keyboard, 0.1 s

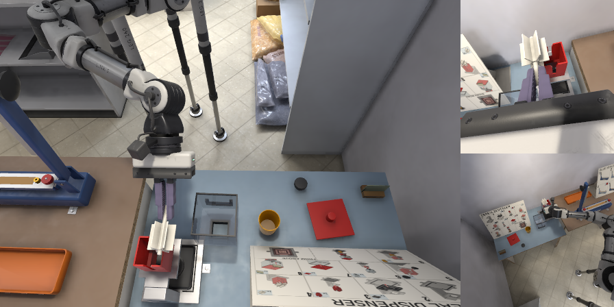R -152 513 174, -3 60 -80, -100 0 4, 6. Base. Camera 1525, -4 86 51, 100 5 0

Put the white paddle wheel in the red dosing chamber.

> a12 f3 s6 x6
